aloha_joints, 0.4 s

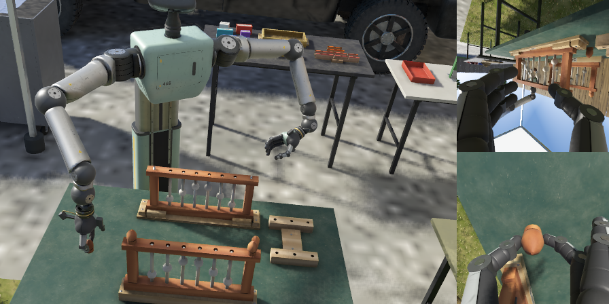R joints 94 61 -125 79 -59 7 -35, 514 -501 912, 1 0 -100, -82 57 -1, 26, tips 0 -23 145, 23 87 141, 0 20 146, -23 85 142. L joints 62 89 -118 90 -11 66 -65, 317 399 944, 15 -91 -38, 99 16 0, 44, tips 0 32 145, 23 -30 147, 0 -30 146, -23 -30 147. Torso joints 850. Base. Camera 1757 -739 2199, -70 43 -57, 47 88 9
[1.078, 1.559, -2.055, 1.566, -0.195, 1.147, -1.142, 0.35, 0.000, 0.032, 0.145, 0.023, -0.030, 0.147, 0.000, -0.030, 0.146, -0.023, -0.030, 0.147, 1.646, 1.064, -2.188, 1.386, -1.023, 0.130, -0.619, 0.20, 0.000, -0.023, 0.145, 0.023, 0.087, 0.141, 0.000, 0.020, 0.146, -0.023, 0.085, 0.142, 0.850, 0.000, 0.000, 0.000]

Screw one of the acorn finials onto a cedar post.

[1.078, 1.559, -2.055, 1.566, -0.195, 1.146, -1.141, 0.35, 0.000, 0.032, 0.145, 0.023, -0.031, 0.147, 0.000, -0.030, 0.146, -0.023, -0.031, 0.147, 1.778, 1.030, -2.163, 1.617, -1.150, 0.089, -0.817, 0.08, 0.000, -0.011, 0.141, 0.023, 0.086, 0.142, 0.000, 0.002, 0.139, -0.023, 0.080, 0.144, 0.850, 0.000, 0.000, 0.000]
